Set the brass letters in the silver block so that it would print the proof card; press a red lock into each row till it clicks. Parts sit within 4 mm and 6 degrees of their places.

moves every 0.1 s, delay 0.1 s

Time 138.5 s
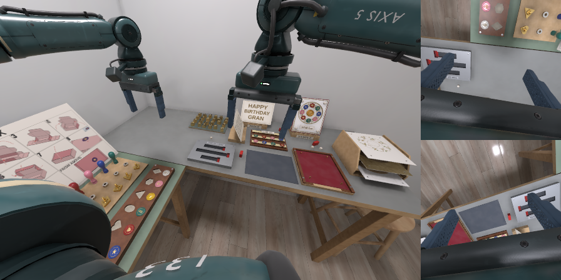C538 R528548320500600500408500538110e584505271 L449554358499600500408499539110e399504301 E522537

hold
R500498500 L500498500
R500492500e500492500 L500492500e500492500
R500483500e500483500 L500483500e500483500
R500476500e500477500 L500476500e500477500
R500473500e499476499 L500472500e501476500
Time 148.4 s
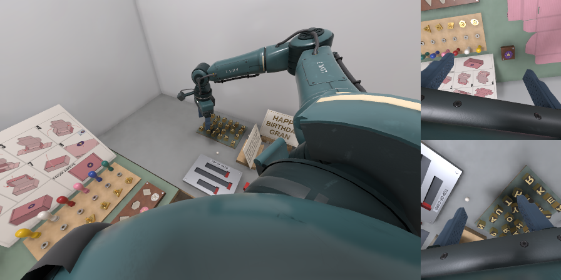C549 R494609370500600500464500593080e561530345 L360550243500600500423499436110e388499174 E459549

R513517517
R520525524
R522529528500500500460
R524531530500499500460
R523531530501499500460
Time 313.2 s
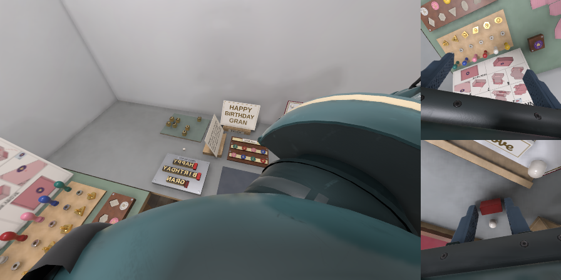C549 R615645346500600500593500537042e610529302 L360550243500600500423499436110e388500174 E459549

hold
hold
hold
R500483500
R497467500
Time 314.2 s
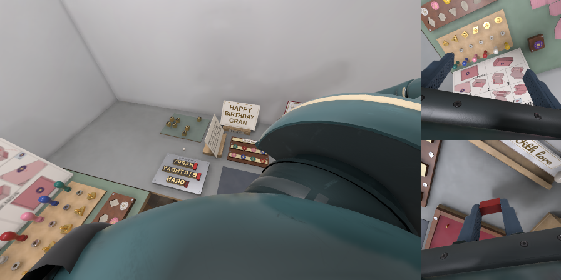C549 R599634346500600500588500547031e611522298 L360550243500600500423499436110e388499173 E459549

R434499497500488500500
R434500495500488500500
R434500494500488501500
R434499492500488501500
R435499489500488500500
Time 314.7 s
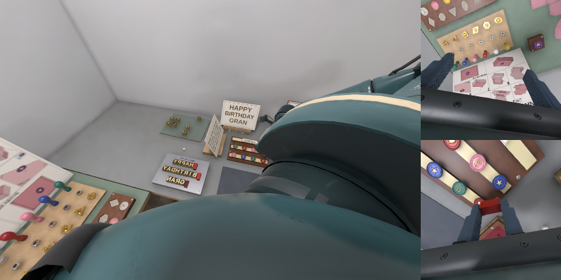C549 R564633344500600500576500565031e607526308 L360550243500600500423499436110e388499174 E459549

R434499486500488500500
R434500484500488501500
R437499482500488501500
R438499480499488500500
R439499477499488500500e460532531
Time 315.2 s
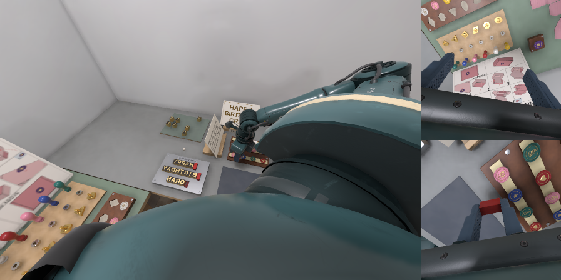C549 R530633336500600500559500580031e596540323 L360550243500600500423499436110e388499174 E459549

R438500474500488500500e453530531
R440499472500488500500
R441499471500488500500
R442500470500488501500
R444500469500488501500
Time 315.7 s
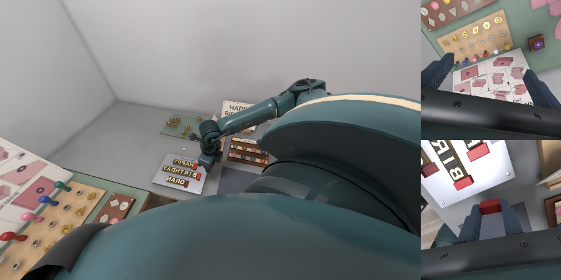C549 R498633322500600500540500592031e571556339 L360550243500600500423499436110e388500174 E459549

R451503472500490500500
R460506477500492500500
R475508485500494501500e469508500
R487509492e483505499
R495506497
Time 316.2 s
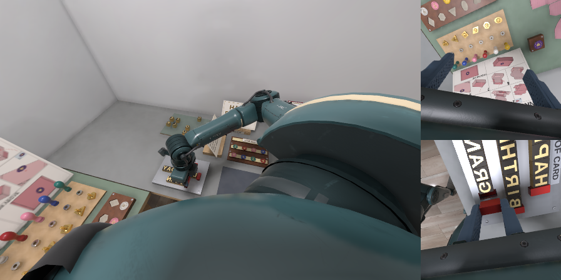C549 R477635311500600500526500597031e545567342 L360550243500600500423499436110e388499174 E459549

hold
hold
R500500500
hold
R500503500498500505500
R499505501496500510500
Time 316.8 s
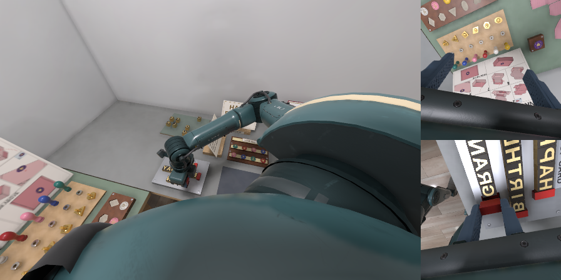C549 R476636311499600500526500597031e544567342 L360550243500600500423499436110e388499174 E459549

R499507501496500513500
R499507500497500512500
R500507499498500508500
R500506500
R502504502
